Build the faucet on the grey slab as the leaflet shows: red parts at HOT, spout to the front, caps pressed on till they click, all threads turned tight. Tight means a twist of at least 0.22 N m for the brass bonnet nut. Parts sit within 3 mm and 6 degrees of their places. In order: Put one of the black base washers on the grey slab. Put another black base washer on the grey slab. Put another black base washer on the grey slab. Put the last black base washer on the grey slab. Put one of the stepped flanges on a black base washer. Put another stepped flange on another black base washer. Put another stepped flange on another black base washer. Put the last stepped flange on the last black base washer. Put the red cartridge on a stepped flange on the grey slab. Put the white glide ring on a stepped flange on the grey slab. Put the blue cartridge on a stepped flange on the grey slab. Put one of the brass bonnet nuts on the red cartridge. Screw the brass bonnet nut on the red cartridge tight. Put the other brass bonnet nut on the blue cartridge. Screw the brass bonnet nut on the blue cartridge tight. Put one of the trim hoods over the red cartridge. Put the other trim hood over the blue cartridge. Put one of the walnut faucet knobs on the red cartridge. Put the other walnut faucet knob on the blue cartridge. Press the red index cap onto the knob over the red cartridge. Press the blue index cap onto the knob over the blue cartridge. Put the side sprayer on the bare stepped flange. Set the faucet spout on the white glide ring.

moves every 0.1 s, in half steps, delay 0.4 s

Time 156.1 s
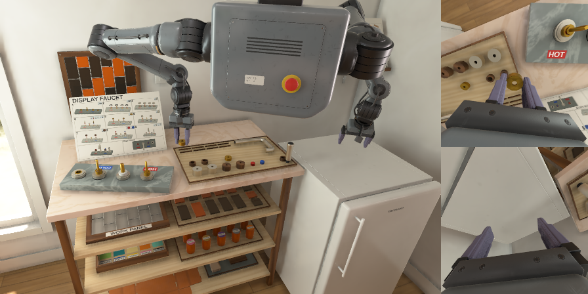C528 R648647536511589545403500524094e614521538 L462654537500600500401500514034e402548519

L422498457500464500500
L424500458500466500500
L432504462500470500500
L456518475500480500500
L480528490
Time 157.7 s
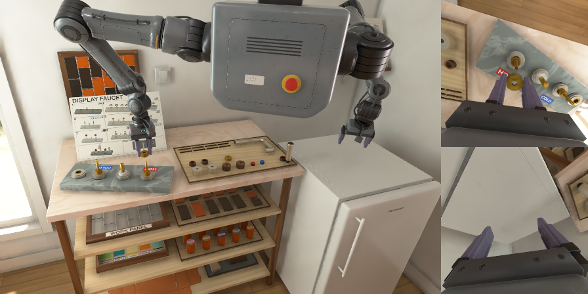C528 R648647536511588545403500524094e614521538 L427658518500600500408500460034e396528484

L500510500
hold
hold
hold
L500502500
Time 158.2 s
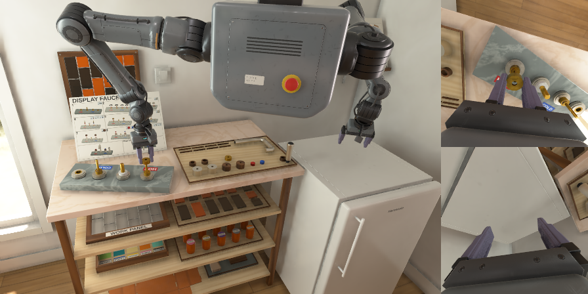C528 R648647536511588545403500524094e614521538 L429664514500600500408500461034e395531488

L500506500
L500510500
L500510500
L500510500
L500510500
L500510500
L500510500
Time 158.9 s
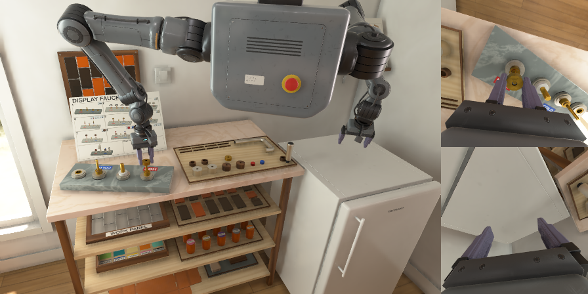C528 R648647536511589545403500524094e614521538 L429665514500600500408500460034e395532489

L500512500
L500512500
L500510500
L500510500
L500510500
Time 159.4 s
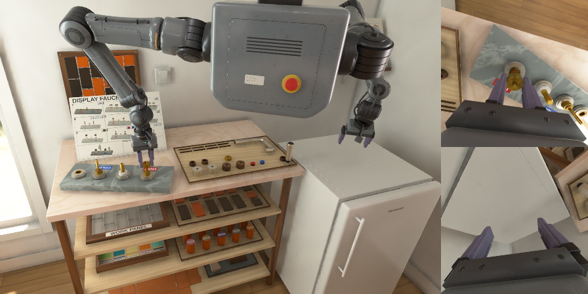C528 R648647536511589545403500524094e614521538 L429668514500600500408500461034e395534492

L500510500
L500510500
L500510500
L500510500
L500510500
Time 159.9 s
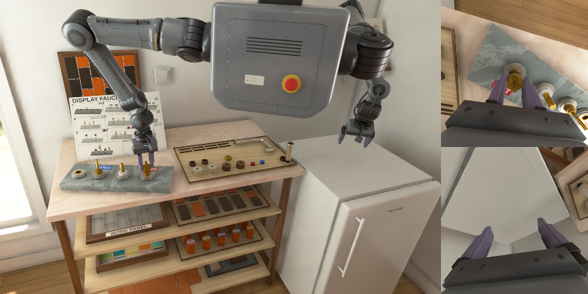C528 R648647536511589545403500524094e614521538 L429671514500600500408500461034e395536495

L500508500
hold
L500500500
hold
hold
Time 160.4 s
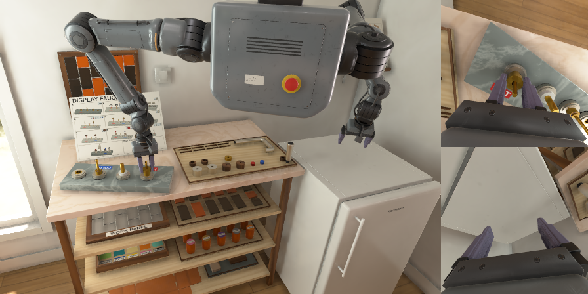C528 R648647536511589545403500524094e614521538 L429674514500600500408500461034e396538497

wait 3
L500502500
L500504500500506500500
L500506500500544500500
L500506500500584500500
L500506500500602500500
L500506500500606500500
L500504500500606500500
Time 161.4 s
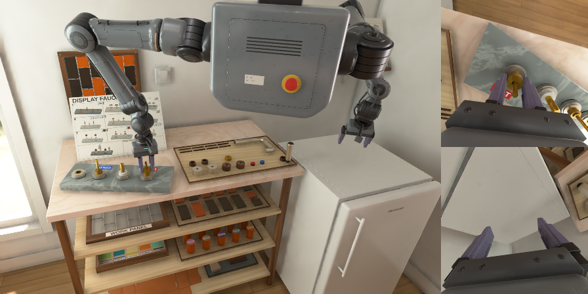C528 R648647536511588545403500524094e614521538 L429675513500600500406500467034e396538498

L500504500500606500500
L500504500500606500500
L498504501500606500500e498502501
L498504501500606500500
L498504501500606500500
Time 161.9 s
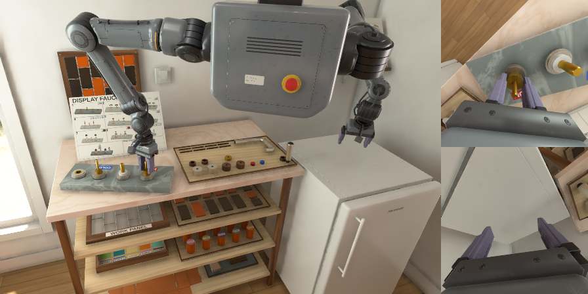C528 R648647536511589545403500524094e614521538 L429675513500600500419500559034e396538499

L498504501500606500500
L499504503500606500500
L499504503500604500500
L499504503500606500500
Re498500501 L499504503500606500500e499504498
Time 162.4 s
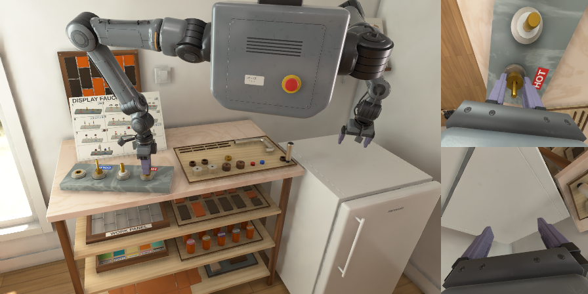C528 R648647535511589545403500524094e614521538 L429675513500600500497500600034e396538500

L499504503500606500500
L499504503502606499500
L499504503502604499500
L499504503500606500500
L501504502500606500500
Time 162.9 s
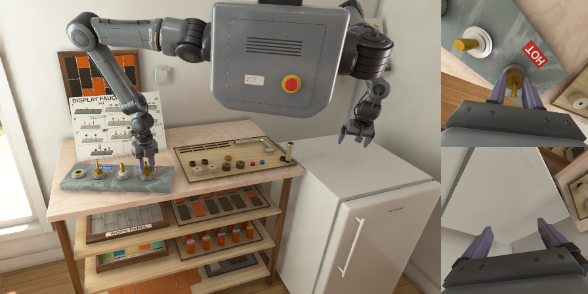C528 R648647536511589545403500524094e613521538 L429675513500600500588500548034e396537500

L501504502502606499500
L501504502502606499500
L501504502500606500500
L501504502500606500500
L501502502500606500500e499504498
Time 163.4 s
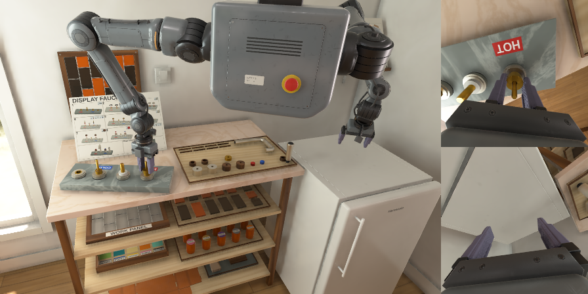C528 R648647536511589545403500524094e613521538 L429675513500600500587500451034e396537501

L501504502500598500511
L501502502500560500500
L501502502500522500500
hold
hold
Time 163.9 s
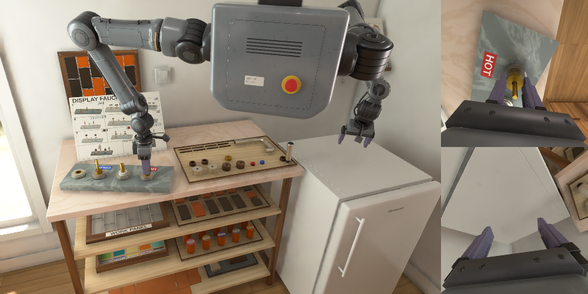C528 R648647536511589545403500524094e613522538 L429675513500600500506500400034e396537501

hold
L500500500500492500500
L500500500500454500500
L500500500500412500500
L500500500500394500500
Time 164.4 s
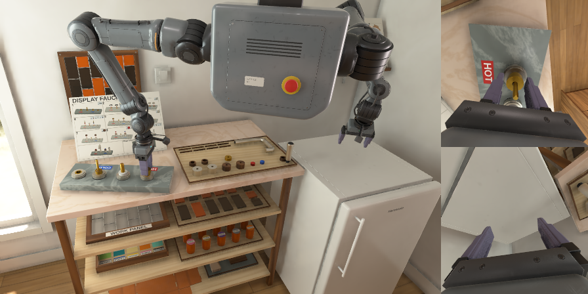C528 R648647536511589545403500524094e613521538 L429675514500600500488500401045e396537502

L500500500500392500500
L500500500500392500500
L500500500500392500500
Re501500502 L500500500500392500500e497502492
L500500500500392500500
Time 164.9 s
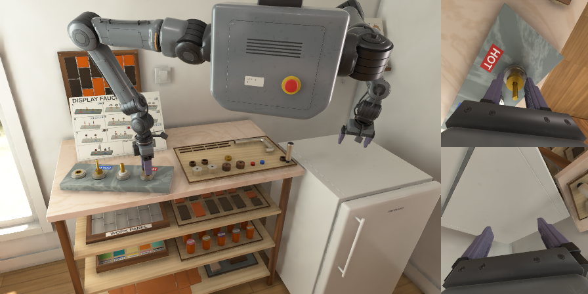C528 R648647536511588545403500524094e613521538 L429675514500600500552500415045e396537502

L501500502500392500500
L499502498498392501500
L499500498500392500500
L500500500500394500500
L500500500500394500500
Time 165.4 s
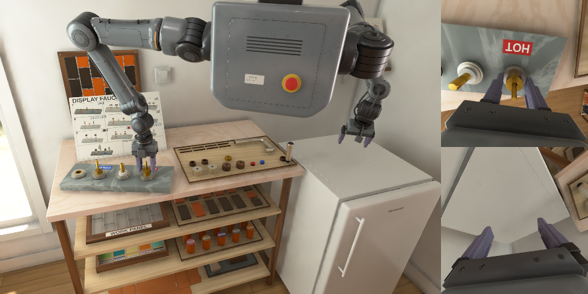C528 R648647536511588545403500524094e613521539 L429675514500600500600500502045e396538501

L501500502500392500500
L500500500500392500500e497500492
L500500500500392500500
L499500498498392501500
L500500500498392501500
